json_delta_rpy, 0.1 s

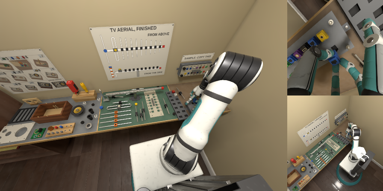R 420 -383 89, 1 1 -100, 100 -6 1, 20, tips 0 -18 145, 91 -29 145, 9 16 146, -9 15 145, -95 -31 143. Base. Camera 16 167 758, 63 -14 -77, -23 -97 0

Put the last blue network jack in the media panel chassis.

{"arm": {"position": {"x": 0.8, "y": 0.1, "z": -1.7}, "grip": 0.12}}
